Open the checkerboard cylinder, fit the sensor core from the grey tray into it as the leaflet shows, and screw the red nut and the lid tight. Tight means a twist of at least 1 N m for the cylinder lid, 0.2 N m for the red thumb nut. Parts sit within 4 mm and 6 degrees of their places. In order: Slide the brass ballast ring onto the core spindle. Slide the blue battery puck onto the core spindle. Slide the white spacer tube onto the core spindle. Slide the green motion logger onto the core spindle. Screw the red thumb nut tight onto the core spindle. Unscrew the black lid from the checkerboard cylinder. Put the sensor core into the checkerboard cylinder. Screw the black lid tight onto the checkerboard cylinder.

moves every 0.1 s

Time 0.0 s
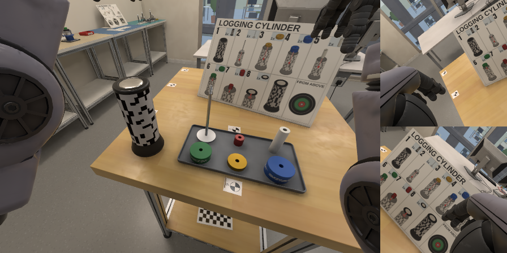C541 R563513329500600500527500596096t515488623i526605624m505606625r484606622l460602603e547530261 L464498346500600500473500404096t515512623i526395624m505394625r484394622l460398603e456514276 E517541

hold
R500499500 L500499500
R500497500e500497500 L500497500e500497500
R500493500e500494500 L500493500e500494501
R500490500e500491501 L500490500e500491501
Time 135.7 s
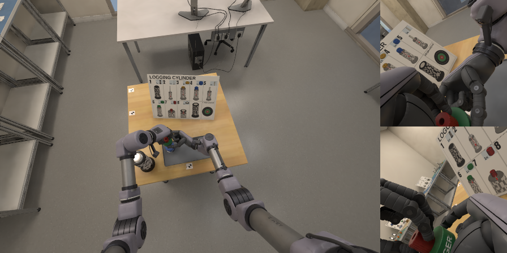C566 R470695314405506468469513594033t516513624i523579626m505545563r488543555l472540551e545648240 L469686312500600500435500424017t515468623i522437625m505437624r489460564l473462558e450649217 E489566

Lt505465483r500500497
L500500499499507500500t505464483i498519493m500518492r500500497l500500498
L500501499499520500500t505465483l500500498
L499501499500528500500r500500497l500500498
L499501499500530500500m500517492l500500498
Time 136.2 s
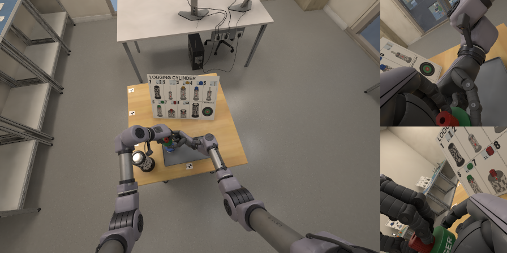C566 R470695313405506468469513594034t516513624i523578625m505545563r488543555l472540551e545648239 L469686312500600500415500447016t517468623i522436625m505437624r489460560l473462555e448648222 E489566

Rt499525496 L499502498499532500500
L499501499499532500500t501465483r500499498l500499498
L499501498499524500500
Ri499481496 L500501498499512500500
Li498521492r500499498l500499499
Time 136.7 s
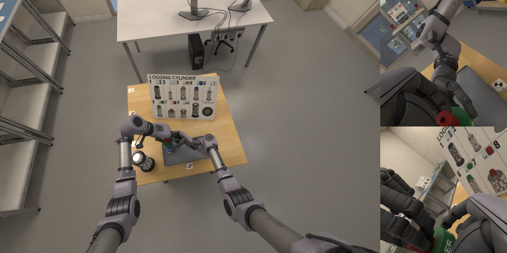C566 R470695313405506469470513594034t515512624i523577625m505545563r488543555l472540551e545648239 L469686312500600500401500485016t518467623i522436625m505438624r488459557l473461552e445642234 E489566

hold
hold
Lt499482494i499511497m500509497
Lt501500500i500501500m500501500r500501501
Lt500501500i500499500m500499500
hold
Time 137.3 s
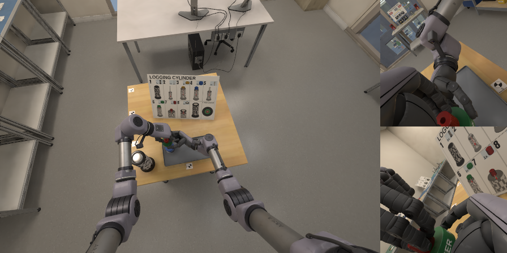C566 R470695313405506468470513594034t515512624i523577625m505545563r488543555l472540551e545648239 L469686312500600500401500485019t519470624i522434625m505437625r488459557l472461552e445642234 E489566

Lt499500500i500499500m500499500
Lt499500500i500499500m500499500
Lt499505500i500495500m500495500r500500501l500501501
Lt498507500m500494500r500501505l500501504
Lt497506500m500494500r500501506l500501505
Lt498503500i500499500m500498500r500501506l500501505
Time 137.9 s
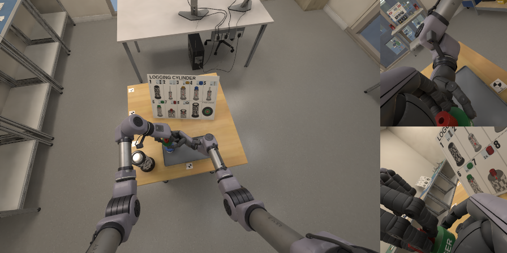C566 R470695313405506468469513594034t515512624i523577625m505545563r488543555l472540551e545648239 L469686312500600499401500485032t516476624i523429625m505429625r489460562l473462556e445642234 E489566

L500500500500489500500i500501500r500500504l500501504
L500499501500470501500t499500500m500501500r500500503
L500499500500457501500
L501499500501454500500
L501499500501464499500r500500501
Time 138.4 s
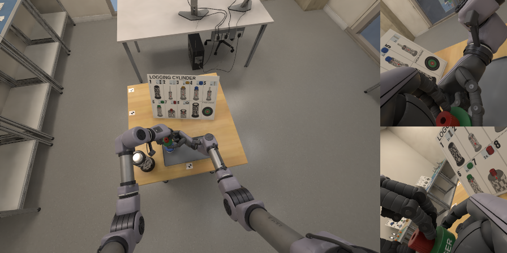C566 R470695313405506468469513594033t515513624i523578625m505545563r488543555l472540551e545648240 L469686312500600499429500429032t515477624i523430625m505430625r489460565l473463559e449648221 E489566

L500499500501483500500
hold
L500500500
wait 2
L501500499
L502500498
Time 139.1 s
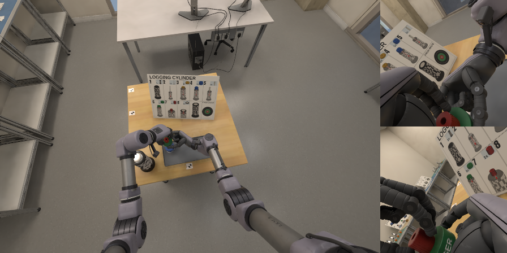C566 R470695313405506468469513594033t515513624i523578625m505545563r488543555l472540551e545648240 L469686312500600500436500424032t515477624i523430625m505430625r489460566l473463559e451649217 E489566

hold
L500501499
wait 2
Li500502500m500501500
Lt500496500i500505500m500504500
Lt500493500i499508500m500508500
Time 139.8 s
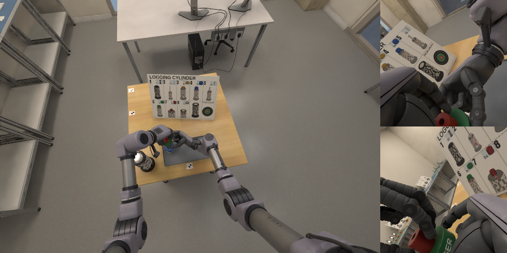C566 R470695313405506468469513594033t515513624i523578625m505545563r488543555l472540551e545648240 L469686312500600500435500424027t515475624i522434625m505432625r489460566l473463559e451649217 E489566

Lt500490500i500505500m500510500
Lt500494501i499505500m500504501
Lt500501500i500502500m500500499
Lt501487495i499509497m500507496r500500498l500499499
Lt503472488i499515494m500514493r500500497l500500498
L500500499500502500500t503471488i499516494m500514494l500500497
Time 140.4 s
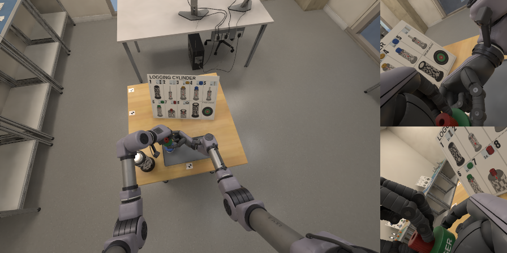C566 R470695313405506468469513594033t515513624i523578625m505545563r488543555l472540551e545648240 L469686312500600500436500424017t515469624i522438625m505437625r489460564l473462558e451649217 E489566

L500501499500511500500t503474490i499515495r500500497
L499501499500521500500r500500497l500500498
L499501499499525500500t503471488i499517494m500515494l500500498
L500501498499526500500t502467485i498520492m500516493r500500497l500500498
L500501499500527500500t501464482i498521491m500518491l500499498
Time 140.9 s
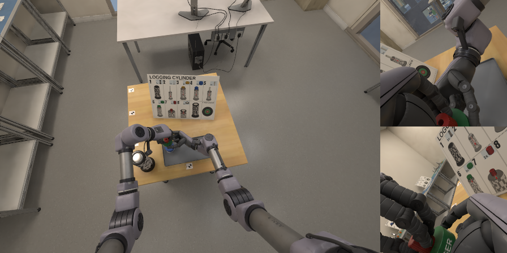C566 R470695313405506468469513594033t515513624i523578625m505545563r488543555l472540551e545648239 L469686312500600500413500451015t518468623i522440625m505437625r489460560l473463554e447647225 E489566

L499501500500525500500t501465483m500519491r500499497l500499498
L499501500500515500500i499519492l500499498
Lt498466483r500499498l500499498
L500500499499501500500
hold
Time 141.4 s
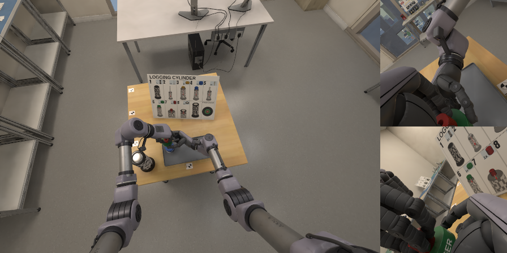C566 R470695313405506469470513594033t515513624i523578625m505545563r488543555l472540551e544648239 L469686312500600500404500473014t520467623i522440625m505438625r488459557l473461552e446644230 E489566

Lt497466484r500499499l500499499
Lt498474490i499514495m500514494
Lt499491497i500505498m500505498
Lt501500500i500499500m500499500r500501501l500501501
Lt500500499
Lt499500500
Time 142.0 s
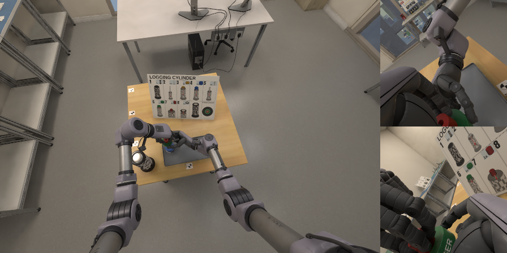C566 R470695313405506469470513594033t515513624i523578625m505545563r488543555l472540551e544648239 L469686312500600499404500473018t520469624i522438625m505436625r488459557l472461551e446644230 E489566

Lt499500500i500499500m500500499
Lt499502500i500497500m500498500
Lt498506500i501492500m500494500r500500502l500501502
Lt496508500i501493500m500493500r500501505l500501505
Lt496505501m500496500r500501506
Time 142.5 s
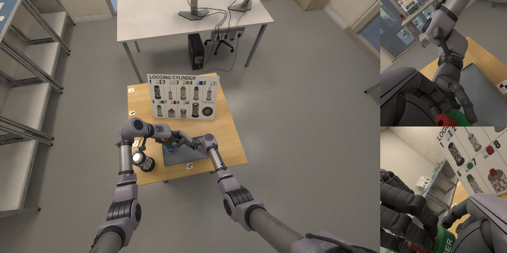C566 R470695313405506468469513594033t515513624i523578625m505545563r488543555l472540551e544648239 L469686311500600499404500473031t517476624i522431625m505429625r489460560l473462555e446644230 E489566

L500500500500497500500i500499500m500499500r500501506l500500505
L500500501500483500500m500501500r500500504
L500499500500469500500
L501500499500462500500t500499500l500500501
L501500500501463500500r500500501
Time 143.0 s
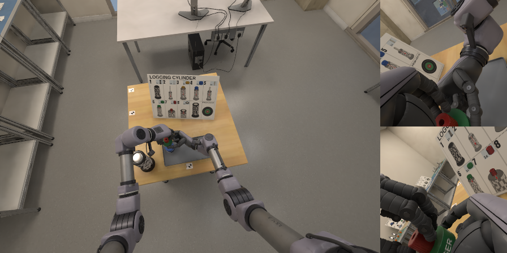C566 R470695313405506468469513594033t515513624i523578625m505545563r488543555l472540551e545648240 L469686312500600499426500432032t515477625i523430625m505430625r489460565l473462559e449648221 E489566

L500500500501478500500
hold
L500500500500499500500
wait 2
Lt500498500i500501500m500501500
Lt500494500i500505500m500505500
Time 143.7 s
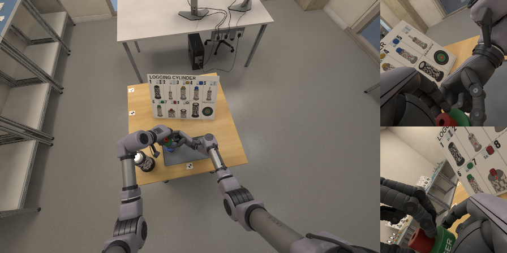C566 R470695313405506468469513594033t515513624i523578625m505545563r488543555l472540551e545648239 L469686312500600500436500423031t515476625i522430625m505430625r489460566l473462559e451649217 E489566

Lt500491500i499508500m500508500
Lt500495500i500505500m500510500
Rt501525495i498480496 Lt500501500i500505500m500505500
Lt500492498i500503499m500502499
Lt502476492i499510497m500509496r500500498l500500498
Lt504463484i499516494m500516492r500500497
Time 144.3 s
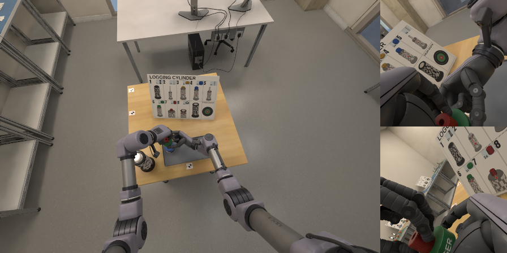C566 R470695313405506468469513594033t515513624i523578625m505545563r488543555l472540551e544648239 L469686312500600500436500423017t515469624i522438625m505436625r489460565l473462558e451649217 E489566

L500500500500501500500t505460480i499518492m500518490l500500497
L500501500500509500500i498520492m500520490r500500497
L500501499500519500500t504468486i499516494m500516493r500500497l500500498
L500501499500523500500t503470488i499515495m500515494l500500498
L500501499500523500500t502467486i499517494m500516493r500500497l500500498
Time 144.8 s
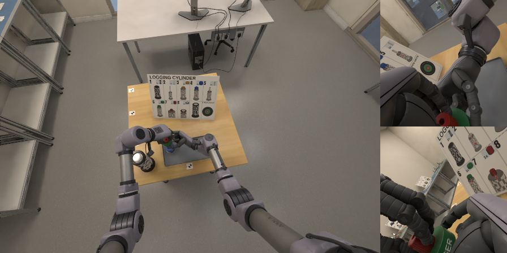C566 R470695313405506468469513594033t515513624i523578625m505545563r488543555l472540551e545648239 L469686312500600500417500444016t518468624i522438625m505437625r489460561l473462555e448648222 E489566

L500501499500522500500t501465483i498519493m500517492l500499498
L499501500500521500500i499517493m500518491r500499497l500499498
L499501500499514500500t500467485i499515494m500517492l500499498
Lt499469486i499514494r500499498l500499498
Lt498470486r500499499
L500501500t497470487i499514495m500516492r500499499l500499499
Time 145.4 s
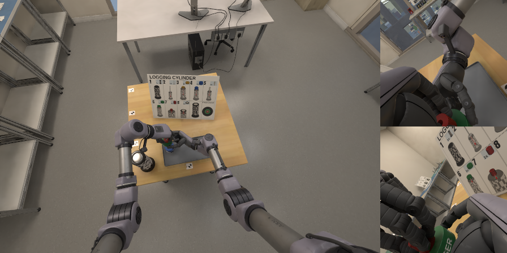C566 R470695313405506468469513594033t515513624i523578625m505545563r488543555l472540551e544648239 L469686312500600499406500465014t519467624i522440625m505437625r488459557l472460551e446645228 E489566

Lt498477491i499510496m500512494
Lt499492498i500503499m500504499
Lt500501500i500499500m500500501r500501501l500501501
Lm500499500
hold
Lt499500500i500499500m500499500
Lt499502500i500497500m500497500
